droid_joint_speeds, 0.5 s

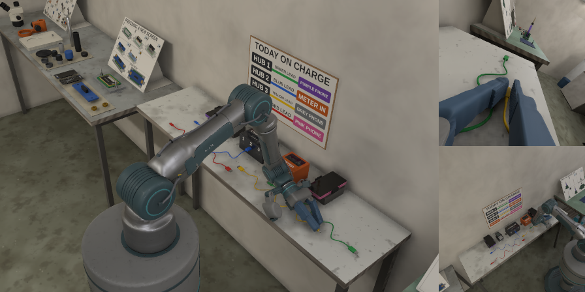R joints -20 67 94 -76 73 -27, 596 -43 869, 19 -92 -35, -96 -25 13, 8. Torso joints 255. Base. Camera -144 -932 2024, 31 74 -59, 93 -38 1

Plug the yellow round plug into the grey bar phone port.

[0.00, -0.14, 0.09, 0.02, 0.01, -0.05, 0.91, 0.000, 0.000, 0.000, 0.000]
